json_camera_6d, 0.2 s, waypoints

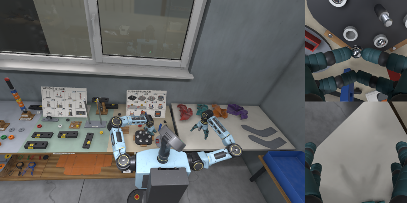R 400 270 1359, -10 77 63, -80 -44 40, 112, tips 19 -66 131, 19 66 131, -19 66 131, -19 -66 131. L -20 293 1498, 5 64 77, -76 -48 45, 11, tips 19 14 108, 19 -13 109, -19 -5 107, -19 6 107. Base. Camera 1236, 10 -77 -64
{"right": {"position": [0.400, 0.270, 1.359], "rotation": [-0.587, 0.467, -0.661, -0.803, -0.437, 0.405], "gripper": 0.112, "thumb": [0.019, -0.066, 0.131], "index": [0.019, 0.066, 0.131], "middle": [-0.019, 0.066, 0.131], "ring": [-0.019, -0.066, 0.131]}, "left": {"position": [-0.020, 0.293, 1.498], "rotation": [-0.652, 0.605, -0.456, -0.756, -0.477, 0.447], "gripper": 0.011, "thumb": [0.019, 0.014, 0.108], "index": [0.019, -0.013, 0.109], "middle": [-0.019, -0.005, 0.107], "ring": [-0.019, 0.006, 0.107]}, "base": [0.000, 0.000, 0.000]}

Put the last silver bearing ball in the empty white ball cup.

{"right": {"position": [0.400, 0.270, 1.359], "rotation": [-0.587, 0.467, -0.661, -0.803, -0.437, 0.405], "gripper": 0.112, "thumb": [0.019, -0.066, 0.131], "index": [0.019, 0.066, 0.131], "middle": [-0.019, 0.066, 0.131], "ring": [-0.019, -0.066, 0.131]}, "left": {"position": [-0.013, 0.310, 1.506], "rotation": [-0.657, 0.605, -0.451, -0.752, -0.477, 0.456], "gripper": 0.000, "thumb": [0.019, 0.010, 0.106], "index": [0.019, -0.007, 0.105], "middle": [-0.019, -0.001, 0.104], "ring": [-0.019, 0.003, 0.105]}, "base": [0.000, 0.000, 0.000]}
